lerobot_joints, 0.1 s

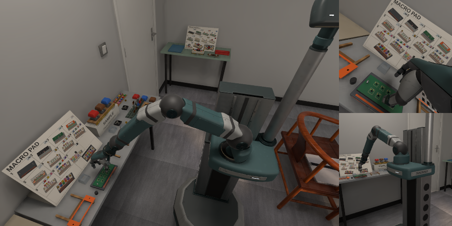R joints 78 56 82 3 17, 221 -673 823, 19 -2 -98, -4 -100 2, 41, tips 15 8 124, 15 85 126, 6 44 74. Torso joints 617. Base. Camera 642 -175 1691, -73 -18 -65, -25 97 1
{"j1.pos": 78.4, "j2.pos": 55.6, "j3.pos": 82.5, "j4.pos": 2.6, "j5.pos": 17.3, "grip.pos": 42, "thumb_x.pos": 15.3, "thumb_y.pos": 8.4, "thumb_z.pos": 124.3, "index_x.pos": 14.9, "index_y.pos": 84.6, "index_z.pos": 125.7, "middle_x.pos": 6.2, "middle_y.pos": 43.5, "middle_z.pos": 74.0, "t1.pos": 616.8, "forward.pos": 0.0, "left.pos": 0.0, "turn_left.pos": 0.0}

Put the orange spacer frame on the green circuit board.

{"j1.pos": 78.4, "j2.pos": 55.6, "j3.pos": 82.5, "j4.pos": 2.6, "j5.pos": 17.3, "grip.pos": 42, "thumb_x.pos": 14.9, "thumb_y.pos": 7.7, "thumb_z.pos": 124.3, "index_x.pos": 15.0, "index_y.pos": 84.8, "index_z.pos": 125.7, "middle_x.pos": 6.3, "middle_y.pos": 43.6, "middle_z.pos": 74.2, "t1.pos": 616.8, "forward.pos": 32.4, "left.pos": -0.2, "turn_left.pos": -0.3}
